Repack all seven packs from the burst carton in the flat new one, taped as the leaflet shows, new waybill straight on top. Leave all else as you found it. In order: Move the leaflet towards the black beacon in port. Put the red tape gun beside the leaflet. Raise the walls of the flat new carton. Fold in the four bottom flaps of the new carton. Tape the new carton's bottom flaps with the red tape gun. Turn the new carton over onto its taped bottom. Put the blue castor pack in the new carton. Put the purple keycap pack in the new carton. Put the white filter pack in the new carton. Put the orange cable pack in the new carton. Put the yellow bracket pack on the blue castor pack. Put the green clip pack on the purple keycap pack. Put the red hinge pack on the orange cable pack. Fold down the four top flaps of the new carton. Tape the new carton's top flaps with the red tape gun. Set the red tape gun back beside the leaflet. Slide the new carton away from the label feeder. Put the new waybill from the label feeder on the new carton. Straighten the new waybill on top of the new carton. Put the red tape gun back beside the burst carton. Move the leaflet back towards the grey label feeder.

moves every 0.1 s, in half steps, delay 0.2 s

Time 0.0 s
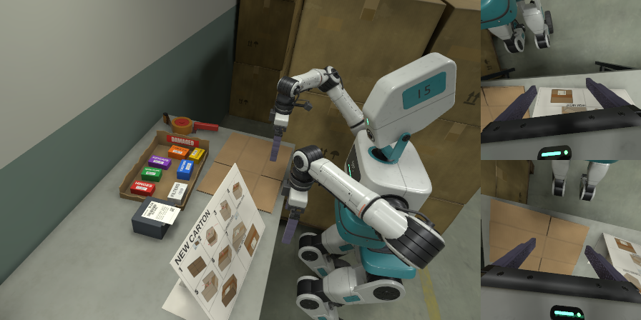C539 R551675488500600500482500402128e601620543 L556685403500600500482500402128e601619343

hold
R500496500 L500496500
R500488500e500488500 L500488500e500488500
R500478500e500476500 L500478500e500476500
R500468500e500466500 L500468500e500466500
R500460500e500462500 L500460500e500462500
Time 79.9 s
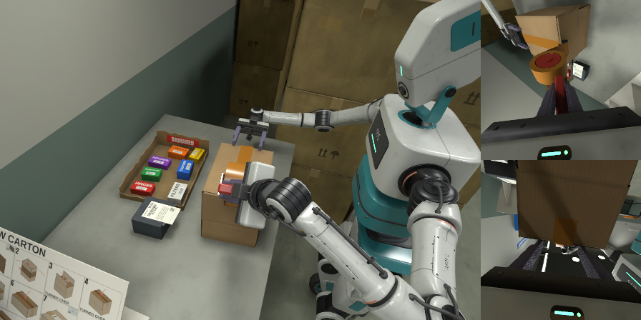C539 R523667479482493402598500482090e608664534 L504634384461562568488570430022e589620302

L499526506509500497500
L497528504
L497530504508500499500
L497532504509500497500
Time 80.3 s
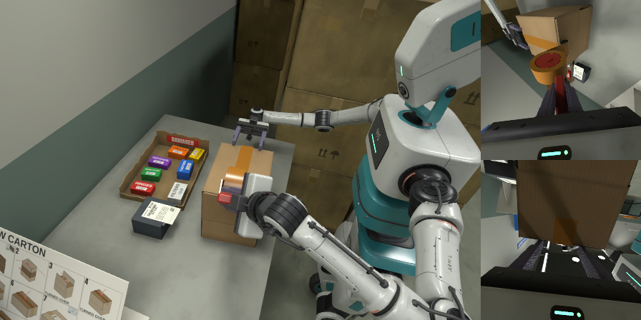C539 R523667479482493402598500482090e608664534 L504639384461559571489573433022e592620300

L499532504509502497500
L499528506
L502510516498500500500
L502488529490500500500
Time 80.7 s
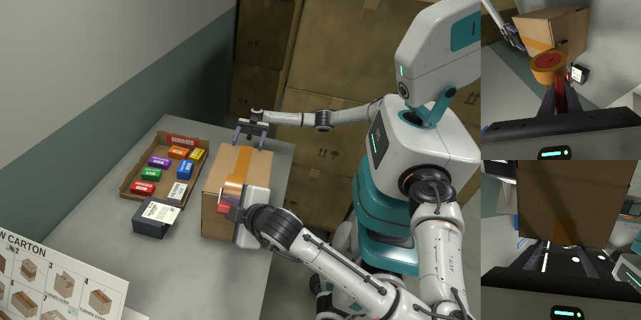C539 R523667479482493402598500482090e608664534 L504647383462558572489575434022e594620299

L503476533486502502500
L503478533486502502500
L503480535485502504500
L503482535485502504500
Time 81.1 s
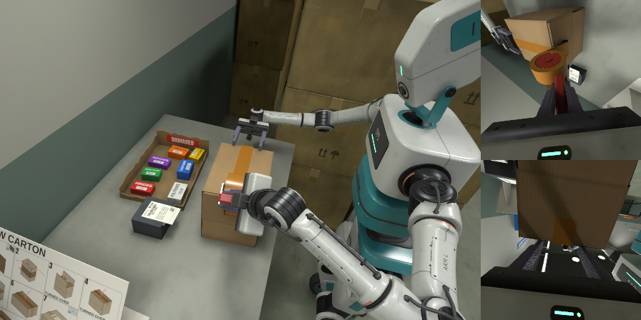C539 R523667479482493402598500482090e608664534 L505645388461566564488566425022e590621301

L503486537483502504500e460492524
L502488539484502502500
L502488539486502502500
L505492537488502502500
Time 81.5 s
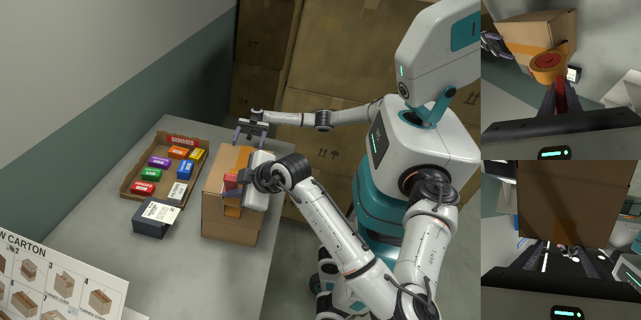C539 R523667479482493402598500482090e608664534 L506641394458575551486551415022e580620307

L502498529494502501500
hold
hold
hold
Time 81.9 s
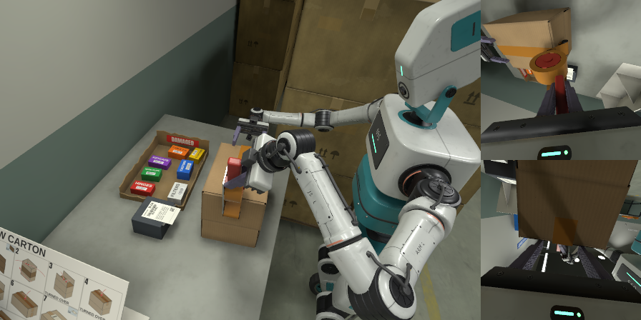C539 R523667479482493402598500482090e608664534 L506639399456580541486539409022e572618313

L496502487
L490496462
L485490441
L486492443498502502500
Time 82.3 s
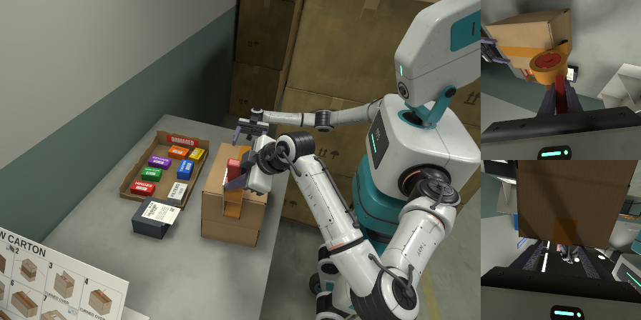C539 R523667479482493402598500482090e608664534 L506639397457579544485542410022e573618312

L482508461481516517500
L477526476467534533500
L480536487458542538500
L483538489456542536500
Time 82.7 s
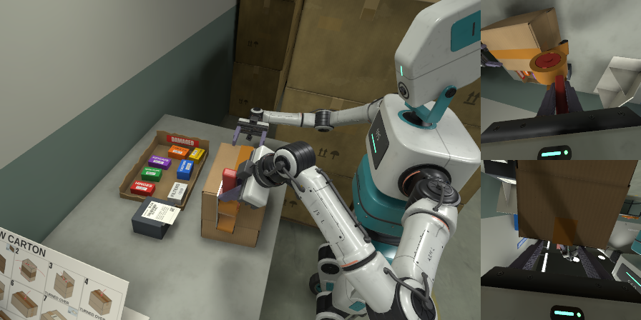C539 R523667479482493402598500482090e608664534 L503639386454579540473531409022e578618308

L485538490454542534500
L485540490453542531500
L487538492449542529500
L487538492447542526500e498500502
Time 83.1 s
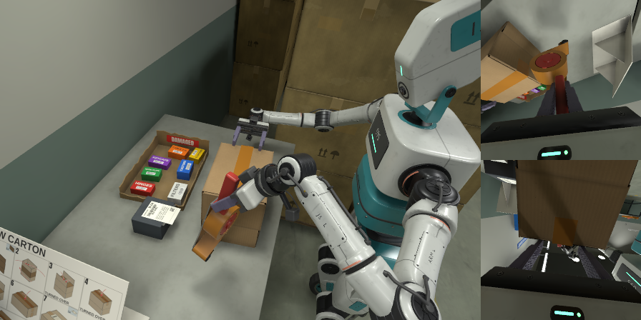C539 R523667479482493402598500482090e608664534 L500648383443577529442487419022e580620307

L487538494448540524500e498500502
L487538492446540522500
L489540492444538520500
L489540490442538520500
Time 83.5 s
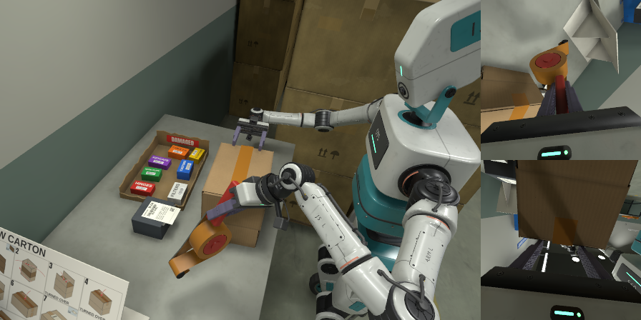C539 R523667479482493402598500482090e608664534 L497656381435574517429447454022e580621307

L489538490441538517500
L489538492439536513500
L489538492438534511500
L491538493436534511500
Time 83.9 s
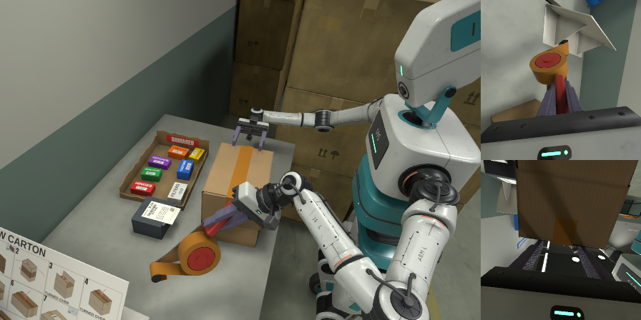C539 R523667479482493402598500482090e608664534 L495665378428569504431427504022e578623308

L491538493436534509500
L491538493434532506500e476508523
L489538490433528504500e472504526
L489536492433528502500
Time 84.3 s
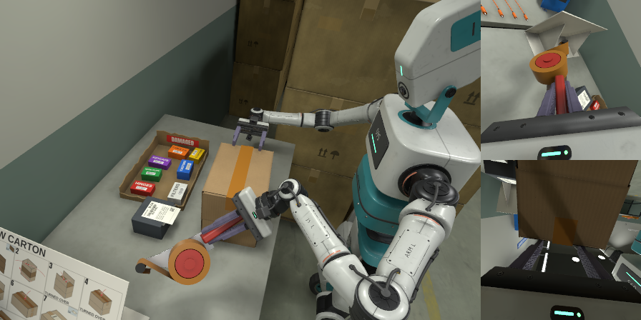C539 R523667479482493402598500482090e608664534 L494675376422562490446441560022e572627313

L491536493433528500500
L491540493434526498500
L489558492444520498500
L489580492460514496500
